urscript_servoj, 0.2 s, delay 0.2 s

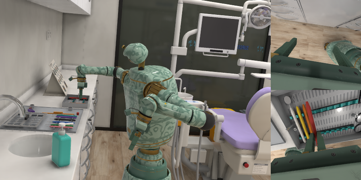R joints 108 98 -94 106 127 -113 60, 373 -539 66, -1 1 -100, -25 -97 -1, 9. L joints -54 56 78 139 121 -103 28, 304 444 82, 32 -12 -94, -34 -94 0, 110. Torso joints 232. Base. Camera 784 1687 600, -35 -92 -19, -94 34 9
servoj([1.8878, 1.7058, -1.6380, 1.8537, 2.2198, -1.9636, 1.0455]) # right
rq_move(235) # right
servoj([-0.9351, 0.9701, 1.3684, 2.4253, 2.1143, -1.7996, 0.4869]) # left
rq_move(0) # left
set_torso([0.232])
set_base([0.000, 0.000, 0.0000])

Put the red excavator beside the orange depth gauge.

servoj([1.8775, 1.7111, -1.6498, 1.8559, 2.1936, -1.9311, 1.0255]) # right
rq_move(255) # right
set_base([0.000, 0.000, -0.0001])
